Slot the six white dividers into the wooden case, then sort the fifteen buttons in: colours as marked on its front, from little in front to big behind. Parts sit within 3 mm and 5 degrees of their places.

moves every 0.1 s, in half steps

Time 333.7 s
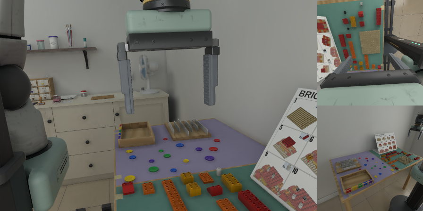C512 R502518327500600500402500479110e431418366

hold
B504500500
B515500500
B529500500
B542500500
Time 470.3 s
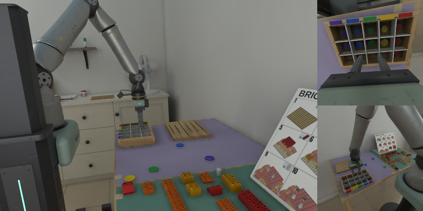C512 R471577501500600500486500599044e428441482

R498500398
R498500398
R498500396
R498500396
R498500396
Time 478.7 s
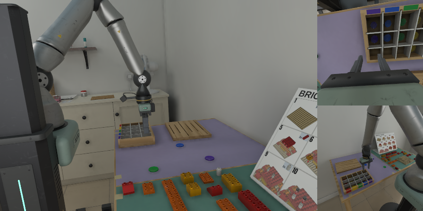C512 R479577476500600500485500599044e439437469

R517500398
R514500397
R515498399
R515498399
R517500398
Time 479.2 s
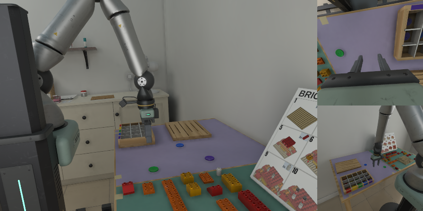C512 R483577448500600500485500599044e448434452

R517500398
R515500399
R513504403
R514512412
R511518433
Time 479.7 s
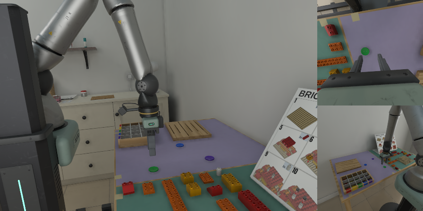C512 R487578422500600500485500599044e455435434

R506524462
R501520487
R501510497
hold
hold
hold
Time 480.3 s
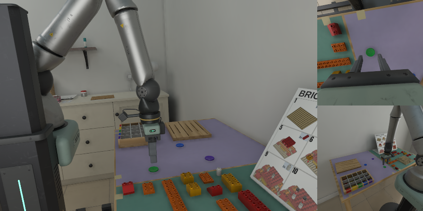C512 R488582419500600500485500599044e459438430

R500512500
R500526500
R500534500
R499538503
R500534500
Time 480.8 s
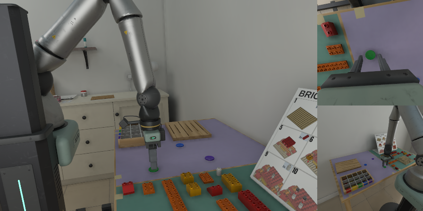C512 R488588419500600500485500599044e464443428

R500524500
R500512500
hold
hold
R498500501500500500486
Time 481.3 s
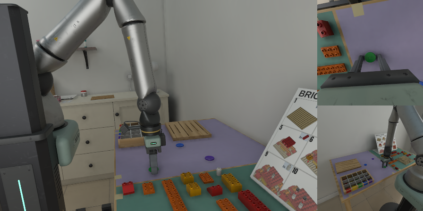C512 R488592419500600500485500599044e466445426

hold
R500500500
hold
R500498500
R500484500500500500496
R499466503
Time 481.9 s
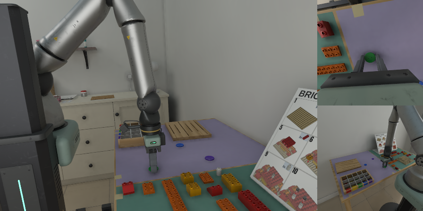C512 R488590419500600500485500599033e465444427

R499444510
R497432524
R490442554
R487464583
R486486598
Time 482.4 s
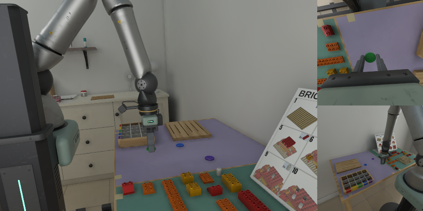C512 R486576431500600500485500599033e452434439

R486498603
R483502602
R484500604
R484500604
R486502603
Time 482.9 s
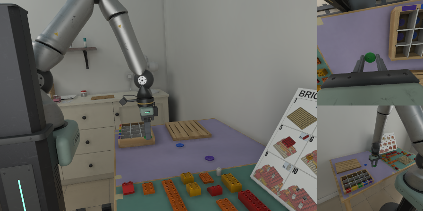C512 R482576459500600499485501599033e445435457

R485502601
R485500601
R486500603
R485500601
R484502599
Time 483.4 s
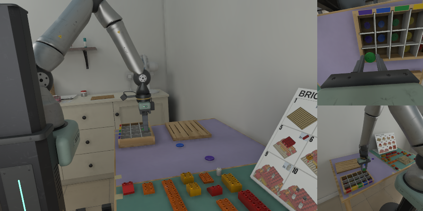C512 R478576487500600499485501599033e435439474

R487504593
R490510579
R490516562
R495524539
R498526518
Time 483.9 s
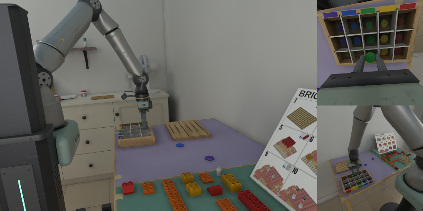C512 R475579505500600499485501599033e431445485

R501516504
hold
hold
R500500500500500500510
R500500500500500500507
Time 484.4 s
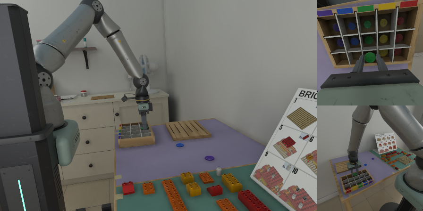C512 R475582507500600500485500599036e432446485

R500498500
R502486496
R509474489500500500505
R532476469e507488481
R555484449e527494475
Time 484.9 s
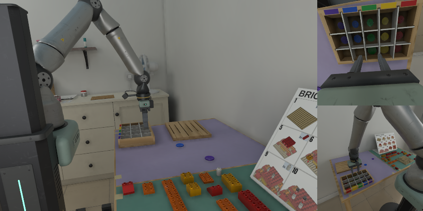C512 R477578505500600500485500599045e432444483

R566492437e542498470
R572496431
R575500429
R575500429
R575498429
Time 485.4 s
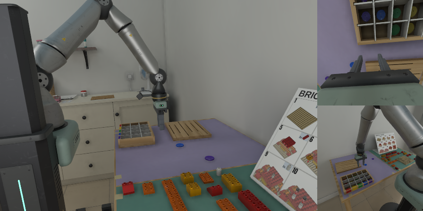C512 R498577485500600500485500599045e445445474

R574500430
R570508435
R559514444
R536522464
R518524483
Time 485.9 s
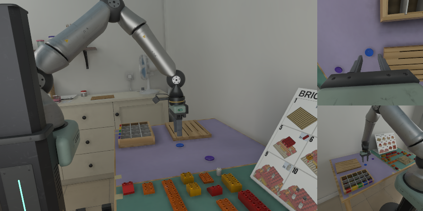C512 R514579469500600500485500599045e457450466

hold
R502504499
hold
hold
R500512500
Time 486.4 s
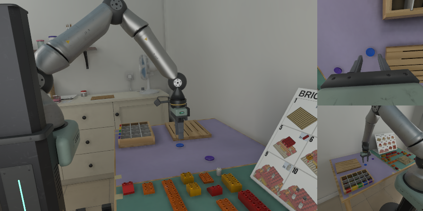C512 R515581469500600500485500599045e459452466

R500526500
R500536500
R500538500
R499534503
R499524503
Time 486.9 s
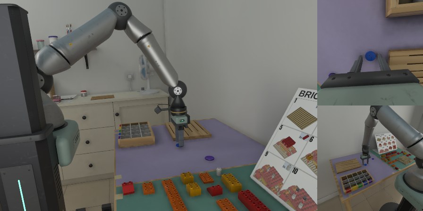C512 R515590469500600500485500599045e463457467

R500512500
hold
hold
R500500500500500500485
hold
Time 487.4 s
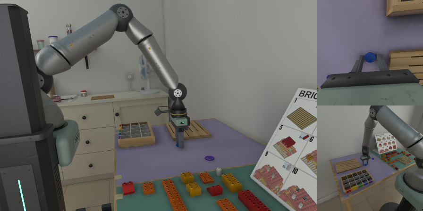C512 R515592469500600500485500599034e464458467

hold
hold
R500498500500500500495
R500484500
R498464501
R490442507
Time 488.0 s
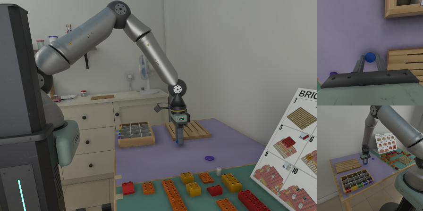C512 R515586469500600500485500599033e462456467

R475430517
R448444534
R426468551
R415488561
R413498560
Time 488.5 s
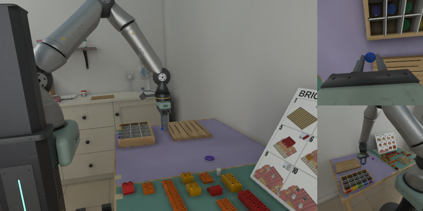C512 R497576481500600500485500599033e447444471

R413502560
R416504558
R426510551
R443518540
R463526524
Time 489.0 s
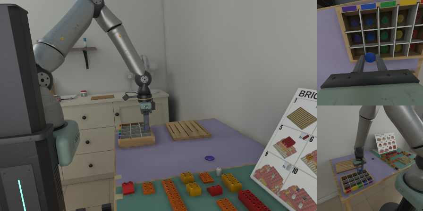C512 R478579494500600500485500599033e435442478

R483526511
R495516503
hold
hold
R501500502502500499510
R501500502500500500506
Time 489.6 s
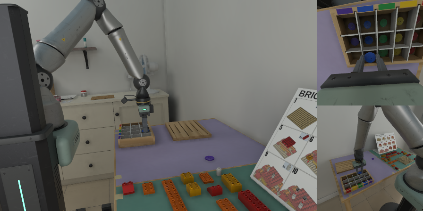C512 R477582495500600500485500599042e436444480

hold
hold
R501498497
R504488495
R511476491500500500505
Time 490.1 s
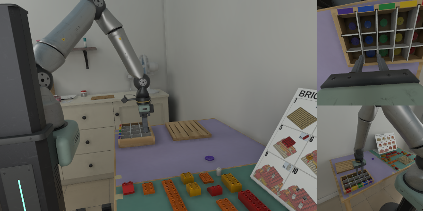C512 R477581495500600500485500599039e435443480

R529476471
R551484450
R566492437
R570496432
R571498429
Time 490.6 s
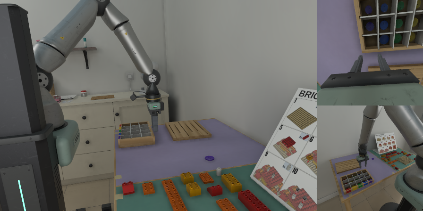C512 R489577483500600500485500599044e443442472

R574500430
R574500430
R571500429
R571498429
R574498430
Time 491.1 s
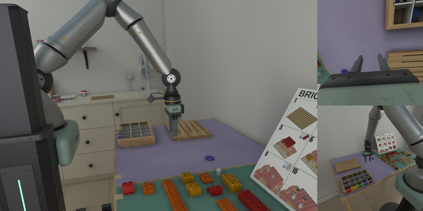C512 R511577462500600500485500599044e456446461

R574500430
R572500431
R571500429
R572500431
R566508437
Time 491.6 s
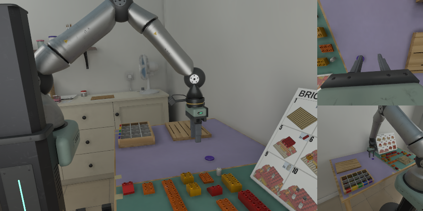C512 R531576443500600500485500599044e468453451

R556516446
R535522465
R516522485
R507514496
hold
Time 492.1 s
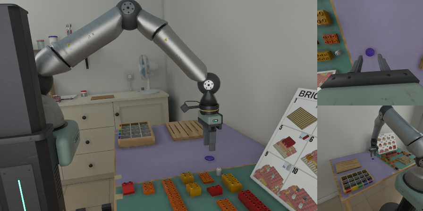C512 R539581435500600500485500599044e475460446

R500500500
hold
hold
hold
R500512500
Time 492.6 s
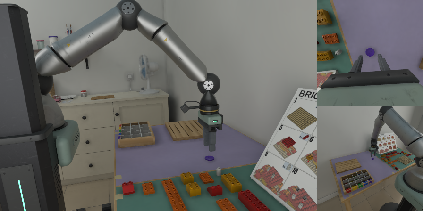C512 R539581435500600500485500599044e475460446

R500526500
R500536500
R500538500
R500534500
R500526500
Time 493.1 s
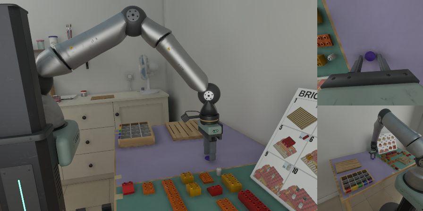C512 R539590434500600500485500599044e478466446

R500514500
hold
hold
R498500501502500499485
hold
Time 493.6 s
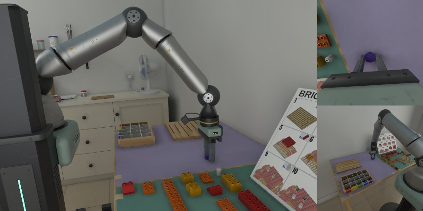C512 R539592435500600501485500599033e478467446

hold
hold
R502492499500500500496
R502476499
R495454503
R487434509
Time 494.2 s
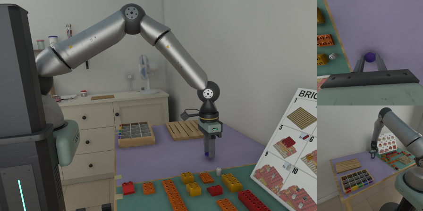C512 R539587435500600501485499599033e476463445

R469434525
R443454547
R425476561
R420492564498500501500
R420500564
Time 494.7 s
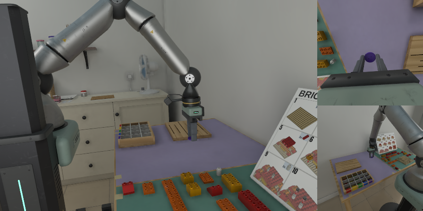C512 R523576447501600500485500599033e464449453

R419502566
R419502566
R419502566
R419502566
R419500566
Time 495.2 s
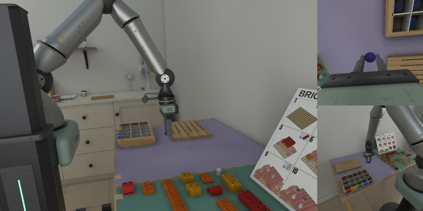C512 R501576465500600500485500599033e451442462

R420500564
R422502563
R432508557
R443514547
R459520532
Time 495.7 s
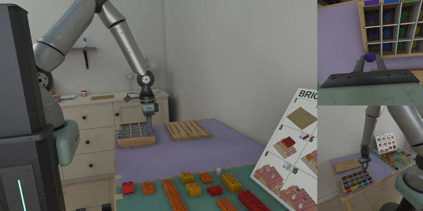C512 R481578481500600500485500599033e440439471

R478526517
R493522507
R499510503
hold
hold
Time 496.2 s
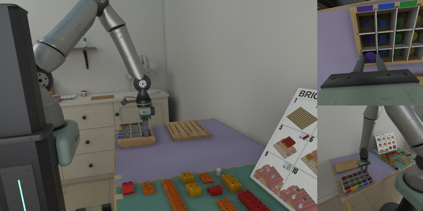C512 R479582484500600500485500599033e441442473

R502500499
R502500496
hold
R502500499500500500510
R501500502500500500507
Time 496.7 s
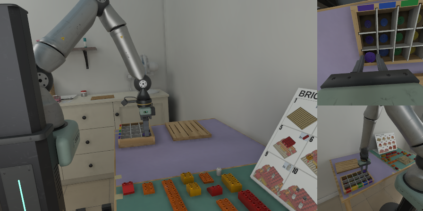C512 R479582483500600500485500599043e441442473

R500500500
hold
R500496500
R499482503
R498466508
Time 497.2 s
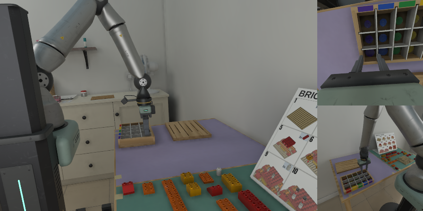C512 R479580484500600500485500599040e440441473

R496444527e449472503
R493426548e434468505
R490416562e431468500
R492414565500500500540
R492420565
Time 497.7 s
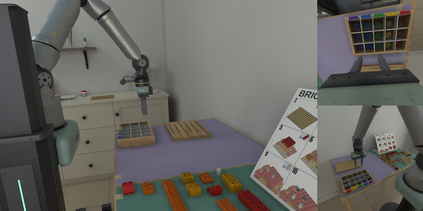C512 R477558498500600500485500599061e424432472

R492428560
R494446545
R496466527
R499484513
hold
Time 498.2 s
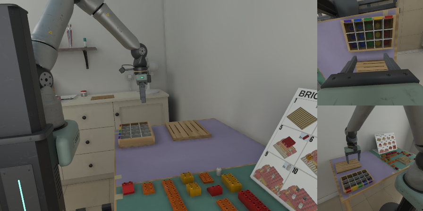C512 R476548507500600500485500599080e417430471

R500500500
hold
hold
hold
hold
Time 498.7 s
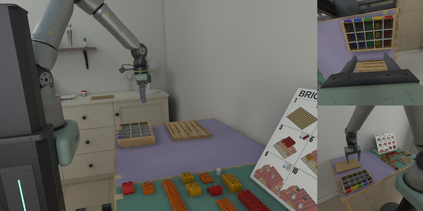C512 R476548507500600500485500599080e417430471

hold
hold
hold
hold
hold
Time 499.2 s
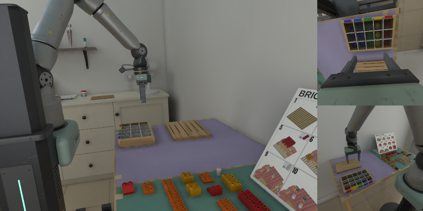C512 R476548507500600500485500599080e417430471

done
